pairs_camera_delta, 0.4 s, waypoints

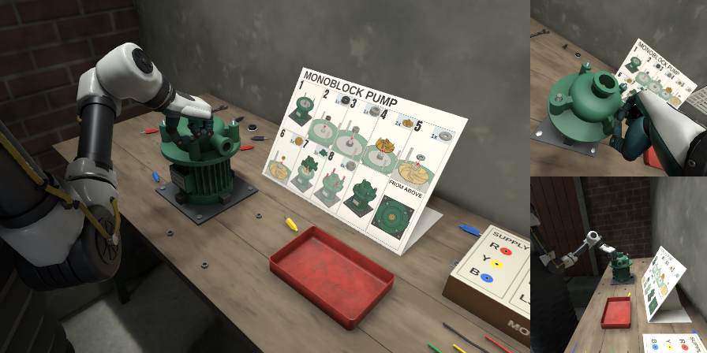R -151 -73 817, 1 77 63, 80 -39 46, 2, tips 18 33 106, 19 58 107, 6 43 72, -10 40 64, -21 39 58. Base. Camera 592, -1 -82 -57

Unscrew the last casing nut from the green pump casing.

position x=+0 y=-2 z=+0 rotation rx=-0.3 ry=-39.3 rz=-32.3 grip=-2 thumb thumb_x=+0 thumb_y=+9 thumb_z=-4 index index_x=+1 index_y=-9 index_z=-4 middle middle_x=+0 middle_y=+0 middle_z=-4 ring ring_x=+0 ring_y=+0 ring_z=-4 little little_x=+1 little_y=+1 little_z=-3 | base forward=+0 left=+0 turn_left=+0.0
